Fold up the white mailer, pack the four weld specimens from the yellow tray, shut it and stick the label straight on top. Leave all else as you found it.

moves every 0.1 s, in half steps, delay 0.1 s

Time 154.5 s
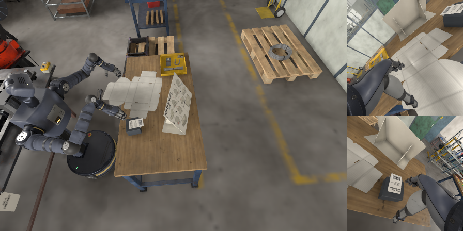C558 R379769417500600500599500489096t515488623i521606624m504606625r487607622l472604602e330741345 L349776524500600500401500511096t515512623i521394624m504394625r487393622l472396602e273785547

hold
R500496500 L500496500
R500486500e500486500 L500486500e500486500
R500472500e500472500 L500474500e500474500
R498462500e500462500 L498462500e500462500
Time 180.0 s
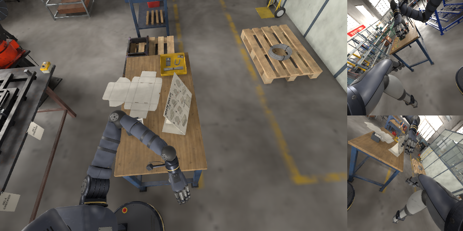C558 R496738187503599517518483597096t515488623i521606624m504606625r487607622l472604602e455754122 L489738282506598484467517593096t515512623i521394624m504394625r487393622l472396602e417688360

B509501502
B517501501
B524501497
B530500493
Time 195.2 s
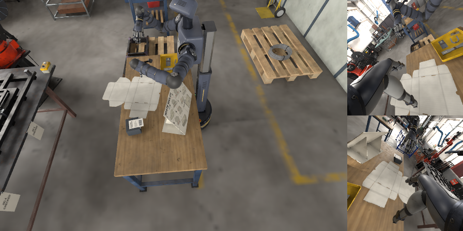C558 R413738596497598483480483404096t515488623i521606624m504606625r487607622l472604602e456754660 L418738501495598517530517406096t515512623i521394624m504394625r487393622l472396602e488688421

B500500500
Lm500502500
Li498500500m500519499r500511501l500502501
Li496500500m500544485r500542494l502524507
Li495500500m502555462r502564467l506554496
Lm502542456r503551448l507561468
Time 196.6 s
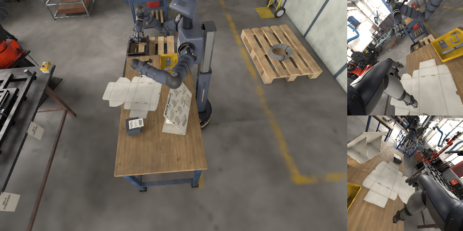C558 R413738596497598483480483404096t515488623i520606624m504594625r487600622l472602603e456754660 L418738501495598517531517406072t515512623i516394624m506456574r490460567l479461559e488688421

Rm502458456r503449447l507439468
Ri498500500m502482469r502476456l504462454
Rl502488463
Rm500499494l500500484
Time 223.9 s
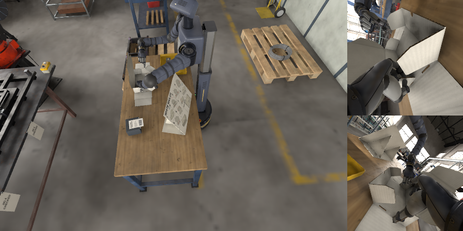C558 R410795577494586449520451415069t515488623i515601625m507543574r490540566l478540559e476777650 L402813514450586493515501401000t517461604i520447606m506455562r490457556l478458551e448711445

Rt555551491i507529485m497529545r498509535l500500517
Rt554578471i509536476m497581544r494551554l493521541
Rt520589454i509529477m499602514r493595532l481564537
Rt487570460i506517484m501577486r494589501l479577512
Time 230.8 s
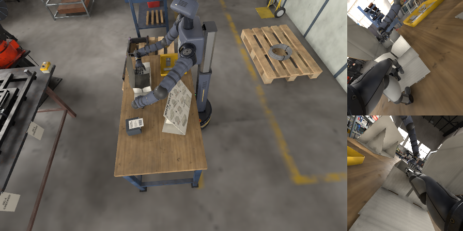C558 R403820572518585451508449415029t554604575i526641600m504653602r482645597l461623585e462777634 L411820480499598518502518402028t517484608i517426608m506456574r490459566l479461559e463726432

L494478516512500499500
Rl499498502 L494472516512500499500t499495498
Rt501496505 L496474518512502499500t499494497
Rt502496505 L494474518512502499500t499493497
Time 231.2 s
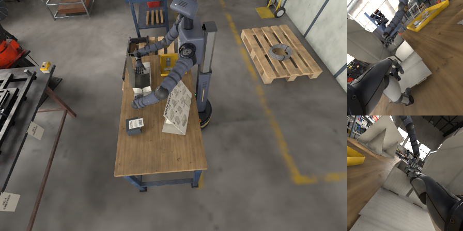C558 R403820572519585451508449415028t555604574i526641600m504653602r482645597l461622586e462777634 L411815481499597525502525403029t517485608i517426608m506456574r490459566l479461559e465725430

Rt502495505 L494476518512502499500t499493496
Rt502495506 L494474520514500499500t499493497
L494466523516500500500t499494497
Rt502496506 L493460525518502498500e502492498
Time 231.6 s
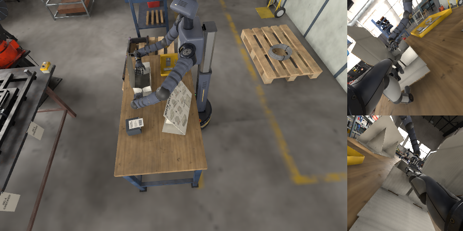C558 R403820572518585451508449415029t555604574i526642600m504653602r482645597l461622586e462777634 L410808484498594535502535406024t517479605i517426608m506456574r490459566l479461559e467725429

Rl499499501 L493456525520502498500
L492454521520500500500t500502501
Rt501495506 L494456521520500500500t500503502
Rt502495506 L491456529520500500500t500503502
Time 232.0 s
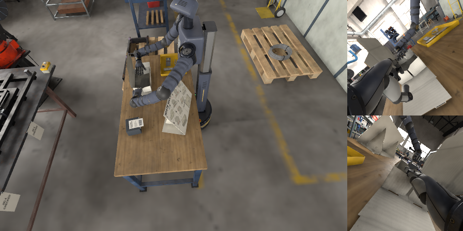C558 R403820572518585451508449415028t556604574i526642600m504653602r482645597l460622586e462777634 L410798490499588548501548412023t517479605i517426608m506456574r490459566l479461559e468723428

Rt502495506 L489454545520500500500
Rt502495506l499499502 L488456561516500500500
L484466577510500499500
Rl499499502 L483476587
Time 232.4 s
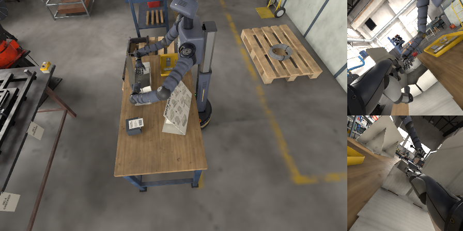C558 R403820572518585451508449415029t555603575i526642599m504653602r482645597l460624585e462777634 L409788503499581558501558419025t517480606i517426608m506456574r490459566l479461559e467723429

Rt501496505l499497503 L485486589502500498500
Rl500496504 L486494583e465496525
Rt501497504i500501499l500495505 L487500571e467498525
R508540505t502497504l499500500 L491500533e487500511
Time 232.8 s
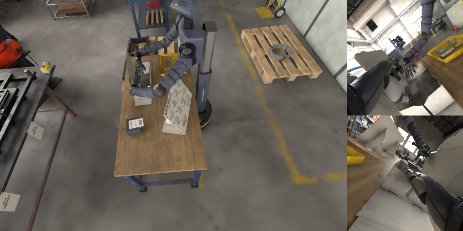C558 R403819572517585451509449415029t554603576i526642599m504653602r482645597l461620589e462777634 L407785521499581559501559419025t517480606i517426608m506456574r490459566l479461559e460723434

Ri501502497l498501498 L497494466496500500500
Rt501497503i500501498l498502497 L502480420490500501500
Rl499500498 L504464422480500500500
Rt500497503i500500499 L501464432476500498500
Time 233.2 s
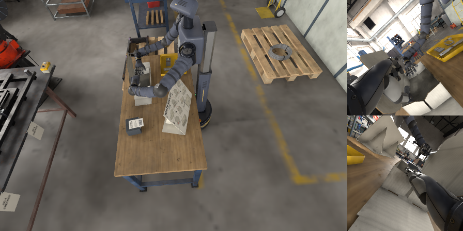C558 R403820572517585451509449415028t553604575i526641600m504653602r482645597l460622587e462777634 L408780508499585552501552415025t517480606i517426608m506456574r490459566l479461559e465717429

Rt503497503i500501499l499500498 L498486421
Rt504497503i500501499l499500498 L498512403
Rl499500498 L497528393504500498500
Rt501498503i501502498l499500497 L497536391510500499500
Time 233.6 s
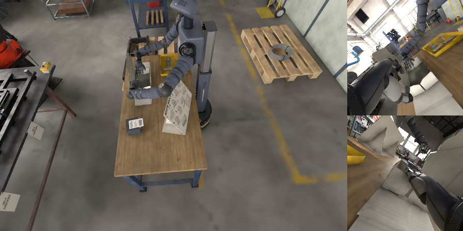C558 R403820572517585451509449415028t553604575i526641600m504653602r482645597l460622586e462777634 L409780491499588547501547412025t517480606i517426608m506456574r490459566l479461559e471714425

Rt500498503i501502497 L497538393510500499500
Rt499498504i500501498l499499499 L497532407508500499500
Rt499497505l499500499 L496522437506502499500
Ri500501499 L495514467504502500500
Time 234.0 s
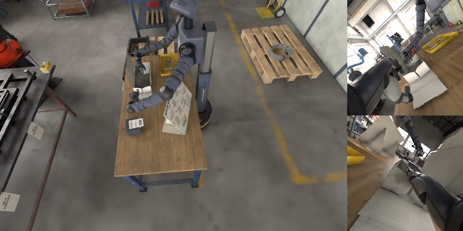C558 R403820572518585451508449414027t553605573i526640601m504653602r482645597l460623582e462777634 L409786469499584554502554416025t517480606i517426608m506456574r490459566l479461559e473720425

Rt499497506i500501499 L495508489
Rl500499502
Ri500502498
Rt497497506i500502497l500499503 L494502501
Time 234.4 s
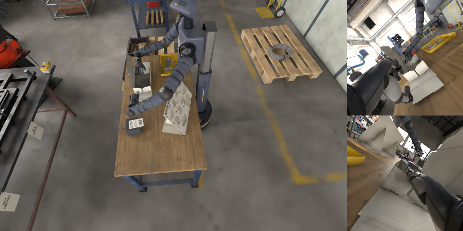C558 R403820572519585451508449414027t553605573i526641600m504653602r482645597l460624582e462777634 L409787467499584555501555416025t517480606i517426608m506456574r490459566l479461559e472722425

Ri500501498l500498503 Le496492502
Rt498496507 L495512506494500499500
Rt498497507i500500499l500498503 L498534520478500498500
Ri500500499 L501554532466500497500
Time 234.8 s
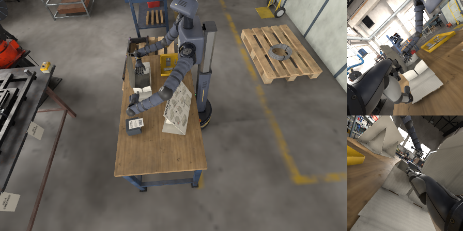C558 R403820572518585451508449415026t551605574i526640601m504653602r482645597l460623584e462777634 L409789467499586551501551414025t517480606i517426608m506456574r490459566l479461559e472721425

Rt498497506i501504495 L502560536462500498500
Rt497497506 L503568534462498498500
Rt498496506l500498503 L501582532468498501500
Rt499496506 L499590526476500500500
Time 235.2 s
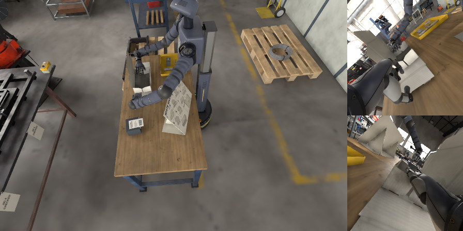C558 R403820572518585451508449415027t552605575i527640601m504653602r482645597l460624584e462777634 L411806475499597523502523403025t517480606i517426608m506456574r490459566l479461559e469719427

Rt498497506 L499582514486500499500
Rt497498505l499498502 L495564506496500500500
Rt496498505l499499501 L496546504
Rt498497504l499499501 L493530507
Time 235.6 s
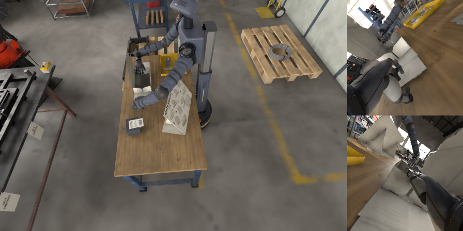C558 R403820572518585451508449415027t552605575i527641601m504653602r482645597l460623585e462777634 L412820477500598518502518402025t517480606i517426608m506456574r490459566l479461559e465726431

Rl500498502 L492516515
L494508523
Rt500498505 L493508527t499501501
Rt501497505 L494504523
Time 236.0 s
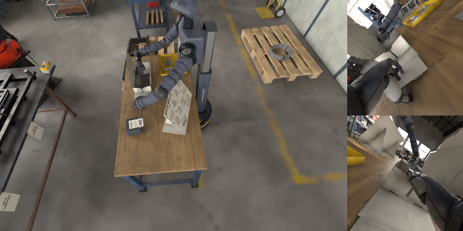C558 R403820572518585451508449415027t551605574i527641601m504653602r482645597l460622585e462777634 L411821480499599517502517401025t517480606i517426608m506456574r490459566l479461559e463726432

Rt498498505 L497494514506500499500t499501501
Rt498497505 L495484512510500499500
Rt497498505 L495478512510500499500
L495474512510502499500e502490496
